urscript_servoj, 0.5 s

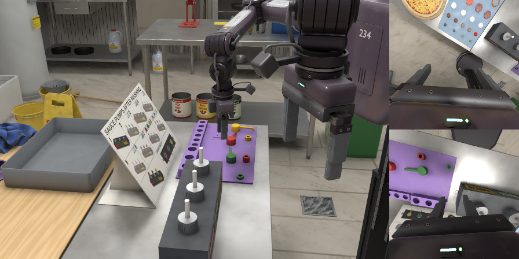R joints 84 80 -99 125 -78 -10 143, 343 -320 1000, 0 0 -100, 15 99 0, 42. L joints -18 140 27 98 -81 46 122, 455 342 1297, 0 0 -100, 0 -100 0, 110. Torso joints 855. Base. Camera 774 817 1601, -26 -86 -44, -96 29 -2
servoj([1.4592, 1.3929, -1.7257, 2.1849, -1.3599, -0.1708, 2.4939]) # right
rq_move(158) # right
servoj([-0.3186, 2.4431, 0.4743, 1.7130, -1.4197, 0.8042, 2.1350]) # left
rq_move(0) # left
set_torso([0.855])
set_base([0.000, 0.000, 0.0000])

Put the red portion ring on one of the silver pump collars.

servoj([1.2461, 1.6912, -1.8700, 2.1870, -1.0189, -0.3116, 2.1194]) # right
servoj([-0.3211, 2.4446, 0.4746, 1.7111, -1.4185, 0.8041, 2.1351]) # left
